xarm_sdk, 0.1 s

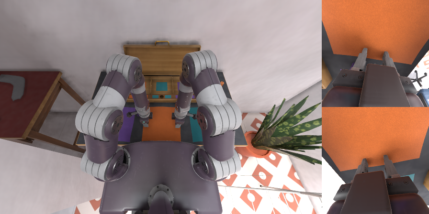R 328 -112 813, 0 0 -100, 100 -4 0, 48. L 335 96 813, 0 0 -100, -100 4 0, 48. Base. Head 0 60. Camera 8 0 1576, 50 0 -87, 0 -100 0
right.set_servo_cartesian([328.4, -112.2, 813.0, 180.0, -0.1, 87.6])
right.set_gripper_position(437)
left.set_servo_cartesian([334.6, 96.0, 813.1, 179.9, -0.1, -92.1])
left.set_gripper_position(430)
base.move(0.0, 0.0, 0.0)
head.move(-0.1, 59.9)

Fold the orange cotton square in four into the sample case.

right.set_servo_cartesian([328.6, -112.1, 812.4, 179.9, -0.1, 87.6])
left.set_servo_cartesian([334.5, 96.0, 810.7, 179.6, -0.1, -92.2])
left.set_gripper_position(431)
head.move(-0.1, 59.8)
